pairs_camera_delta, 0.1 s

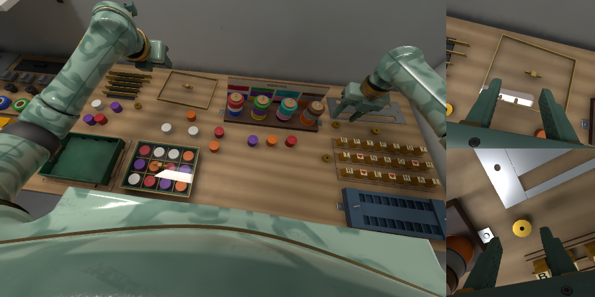R 425 -114 617, -1 43 90, 95 28 -12, 47. L -199 -270 559, 9 -16 98, 99 13 -7, 47. Base. Camera 568, 0 -43 -90

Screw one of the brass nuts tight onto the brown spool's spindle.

R: position x=+1 y=+10 z=+17 grip=-6 | L: position x=+0 y=+0 z=+0 | base forward=+0 left=+0 turn_left=+0.0
